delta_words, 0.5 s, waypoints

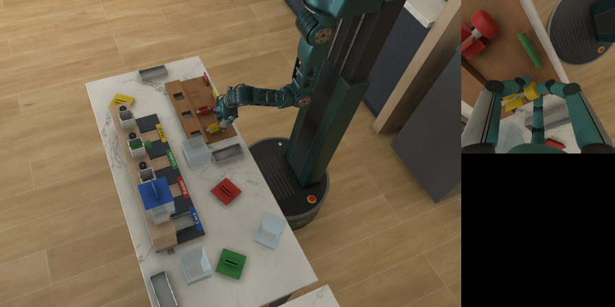R 59 1307 1016, 0 100 0, 79 0 -61, 16, tips 0 -22 152, 3 2 144, -20 11 152. Base. Camera 1347, 5 83 55, 100 -6 0

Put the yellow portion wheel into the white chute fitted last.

R left 104 up 66 near 19 tipaway 0 close 15t500518492i497498498m522485487 B500500500
